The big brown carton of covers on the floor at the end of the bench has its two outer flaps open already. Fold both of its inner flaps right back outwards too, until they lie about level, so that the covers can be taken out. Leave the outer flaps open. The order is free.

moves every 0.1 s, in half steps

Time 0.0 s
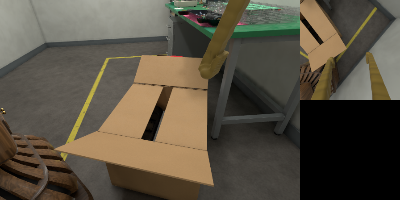C533 R539534300500600500574500433140

R500500500500500500460
R494508517499504498460
R486522547498512497460
R478534573497518495500
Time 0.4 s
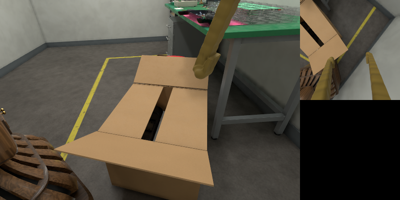C533 R537538307502600498570498429139

R473542585496520493500
R470546591498520492460
R471546593498522492460
R471546593499522494460
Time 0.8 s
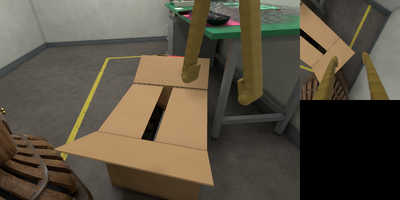C533 R532546324506600494559492420111

R470546591500522493460
R471548590499522491460
R471548590498522492460
R471550590499522494460
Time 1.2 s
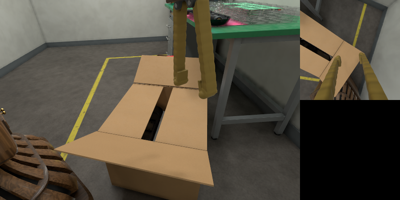C533 R525558347511599489543485411078

R470550589500522493460
R470552589500522493460
R473554589499522494460
R472554588499522494460
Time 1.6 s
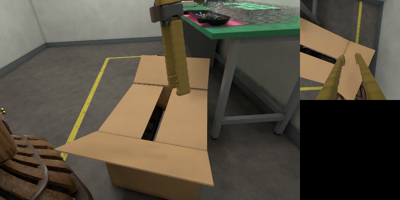C533 R520568364514598485528481406047

R472556588499522494460
R472556588499522494462
R473558585498522492500
R475560584499522491500
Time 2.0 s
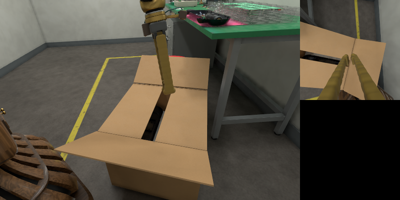C533 R513583385517596478509477403006

R474562582500522493500
R475562581499522494500
R477564580499522494500
R476568579499522494500
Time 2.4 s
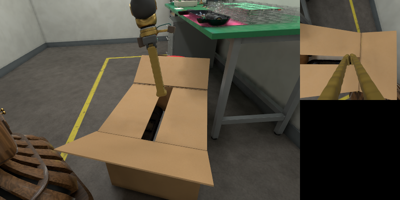C533 R508595401518595474493474404000

R477572576498522492500
R479574572498522492500
R481576567499522494500
R486572556500518493500
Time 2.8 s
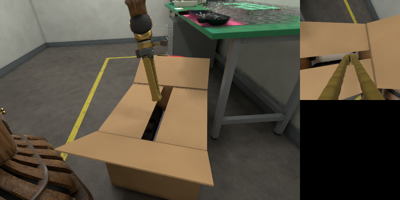C533 R504611417518593467475472407000

R490564543500514493500
R493544527501510497500
R497518511
R502500503502500499500
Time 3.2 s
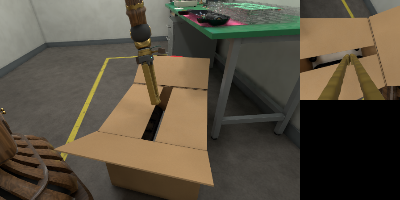C533 R502621423518592465467472410000

R500498500
hold
hold
R503514498
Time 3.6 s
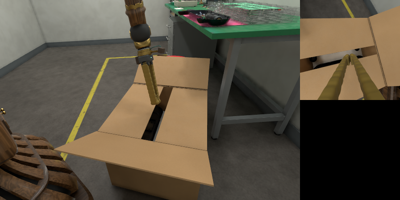C533 R502621423518592466467473410000

R507536496502500499500
R510550494
R514554492501500497500
R515556487499500491500
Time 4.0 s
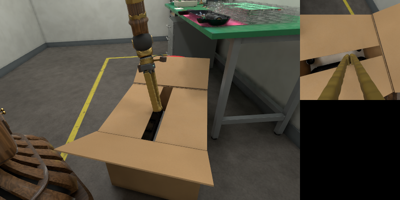C533 R504630422519592466467473410000

R516556484498500485500
R519554485497498483500
R521552485497498483500
R524550489497498483500
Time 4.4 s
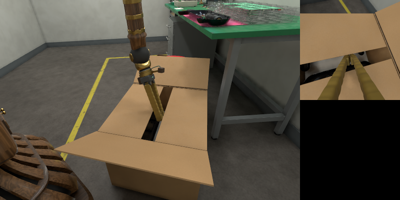C533 R509644418530588464464475410000

R523544491498498485500
R516514495498500489500
R506476499
R501446502501498497500
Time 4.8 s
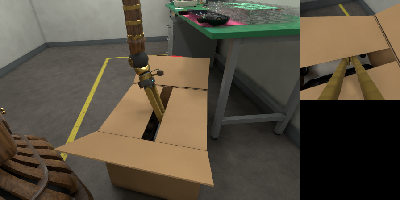C533 R512644417535586463463476410000

R498434501
R502424499
R510416497
R522408494
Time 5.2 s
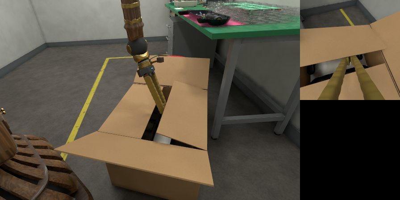C533 R513627417536586464464477410000

R533404490
R555414484502500499500
R580432479504498500500
R596450474
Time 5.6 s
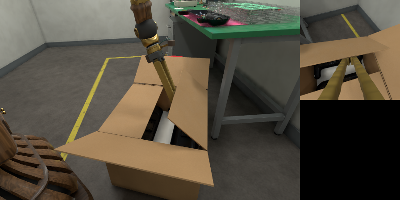C533 R527610413536587466464479409000

R601462471503498501500
R604470472504498500500
R606478471506498499500
R608490472508496502500
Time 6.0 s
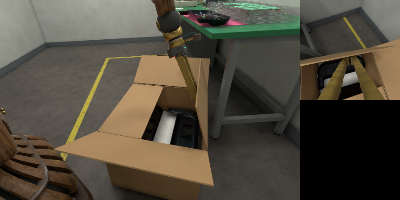C533 R550604407535589470466482408000

R607500473509496508500
R604512472511496512500
R601526474512496514500
R594542475513496515500
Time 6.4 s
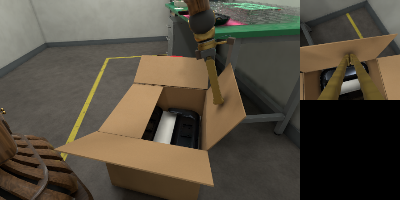C533 R572609401526594478469487406000

R588556477514496517500
R576564479513498515500
R563570485511498512500
R545568490508498509500
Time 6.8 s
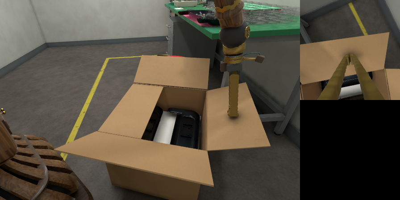C533 R587623397514598487472491404000

R530560492506498506500
R516542495504498502500
R507520496
R502502499502500499500
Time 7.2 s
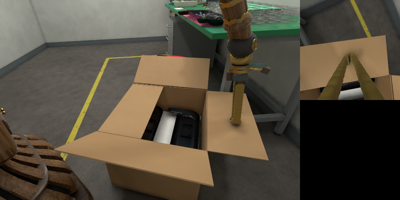C533 R590630396511599489473492404000

hold
hold
R473476509501500506500
R445454516503500512500
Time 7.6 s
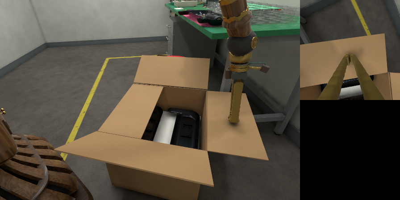C533 R586627398509599490473493404000

R422454522502500515500
R403472524502500520500
R394482529501500522500
R391490531501500522500
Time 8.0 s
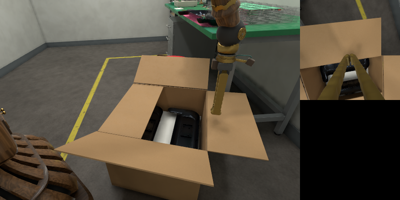C533 R569622402498600491474491404000

R391498531501500522500
R393508527502500524500
R393522527501500525500
R396534528501500525500
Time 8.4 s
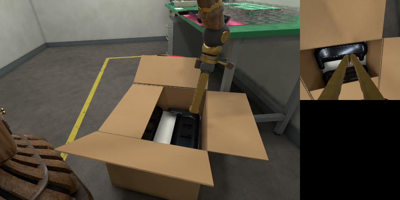C533 R543624409481598492476487404000

R398542527502500524500
R402546527502500524500
R404548526503500521500
R407550524503500521500
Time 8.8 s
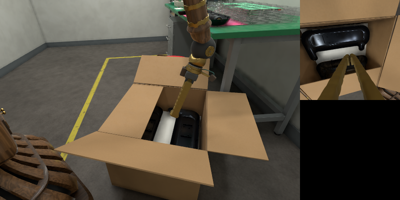C533 R522634415467594493479485403000

R418548522504500519500
R429550520504500519500
R438544517503500517500
R448538514503500512500
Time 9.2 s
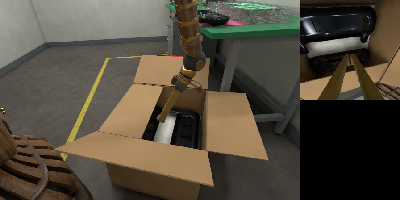C533 R507645419455589494481484403000

R470522508
R489508502502500503500
hold
R500498500
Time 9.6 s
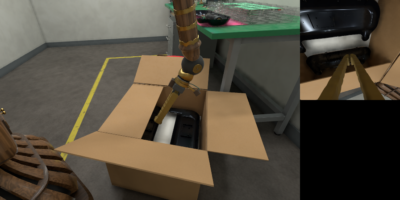C533 R505646420454588495482484403000

hold
hold
R481500504
R466498508
R471478510
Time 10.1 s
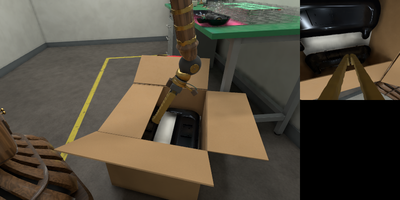C533 R502646420453588495482484403000

R487456505
R494438501
R496426500
R489418502
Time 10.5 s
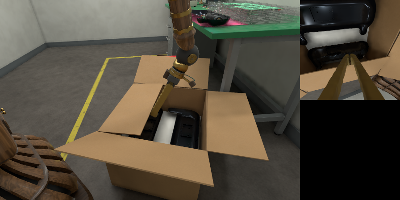C533 R499634421454589495481485403000

R481410504
R467408510
R449414516
R426432520
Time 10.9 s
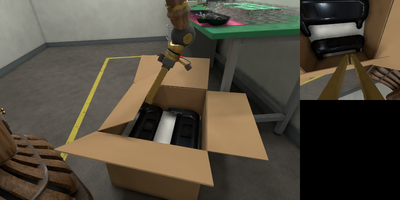C533 R493617423454589495481485403000

R407452524
R400464528
R400468528
R400476528
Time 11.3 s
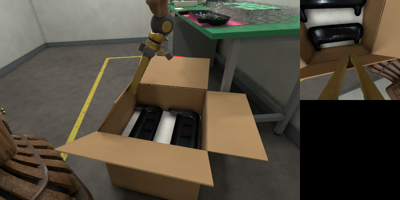C533 R471606429455589495481485403000

R398486527
R396498528
R396506528
R399520526
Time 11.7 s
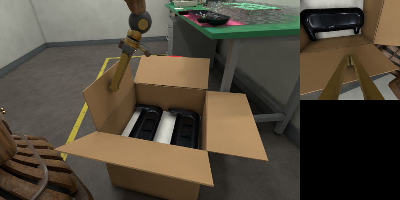C533 R451605434455589494482484403000

R404534526
R410550524
R418560522
R434566517
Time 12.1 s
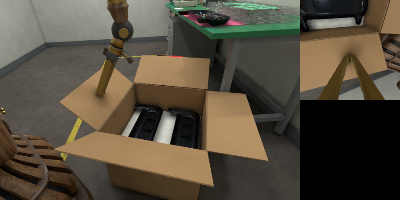C533 R429615440454589494482484403000

R448566514
R462560510
R476550507
R489528504
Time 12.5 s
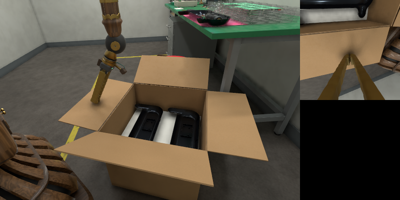C533 R420627442454588494482484403000

R498508501
R502500499
hold
R502494499500500500540
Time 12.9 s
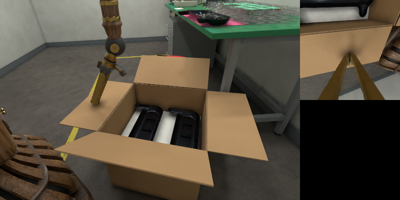C533 R419630443453588495482484403000

R506464499500500500540
R512434497500500500540
R517414497500500500540
R518404494500500500540
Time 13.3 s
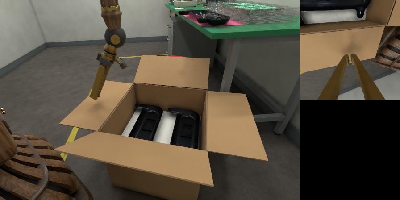C533 R422617442454589495481485403012

R518402494500500500540
R518404494498500501540
R518410494498498501540
R516422495498498501540
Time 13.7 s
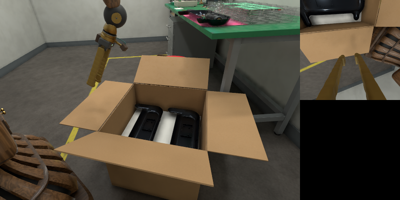C533 R425599441454589496481485403043

R508454498498500501540
R502486499498500501540
R500500500499500503540
R500500500499500503540
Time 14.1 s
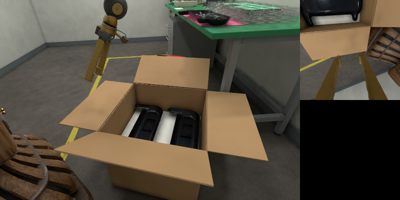C533 R427591441454589495481485403079

R500500500498500501540
R500500500500500500540
R500500500500500500538
hold
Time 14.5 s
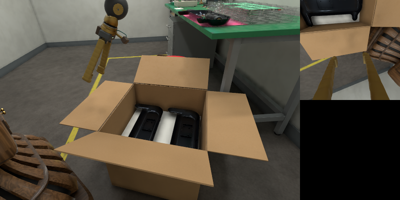C533 R427591441454588495481484403120

hold
hold
hold
hold
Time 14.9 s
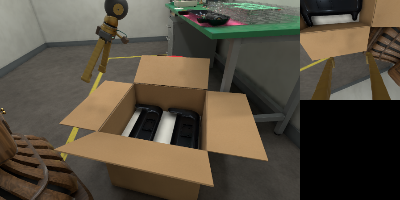C533 R427591441454588495481484403140

hold
hold
hold
hold
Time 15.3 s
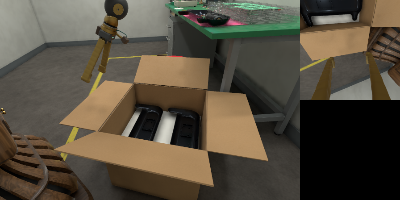C533 R427591441454588495481484403140

hold
hold
hold
hold
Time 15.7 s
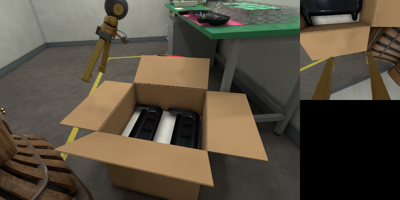C533 R427591441454588495481484403140

done
